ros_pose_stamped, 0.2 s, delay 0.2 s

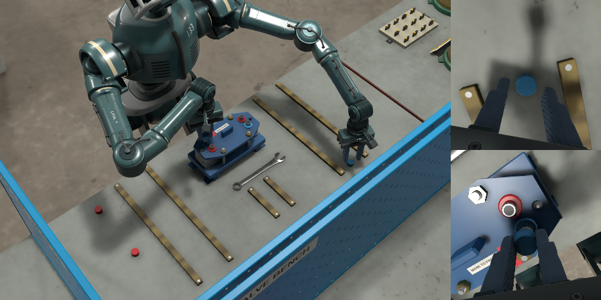R 294 -29 976, 0 0 -100, -34 -94 0, 23. L 616 351 854, 13 -7 -99, -48 -88 0, 36. Base. Camera 1199 -696 2364, -47 39 -80, 64 77 0
right_pose: {position: {x: 0.2941, y: -0.0286, z: 0.9765}, orientation: {x: -0.985, y: 0.175, z: 0.001, w: 0.001}}
right_gripper: {position: 0.0229}
left_pose: {position: {x: 0.6162, y: 0.3511, z: 0.8541}, orientation: {x: 0.967, y: -0.245, z: 0.071, w: 0.019}}
left_gripper: {position: 0.0361}
base: {forward: 0.0000, left: 0.0000, turn_left: 0.000}

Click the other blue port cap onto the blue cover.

right_pose: {position: {x: 0.2946, y: -0.0286, z: 0.9601}, orientation: {x: -0.985, y: 0.174, z: 0.001, w: 0.001}}
right_gripper: {position: 0.0002}
left_pose: {position: {x: 0.6163, y: 0.3496, z: 0.8331}, orientation: {x: 0.967, y: -0.245, z: 0.072, w: 0.019}}
left_gripper: {position: 0.0001}
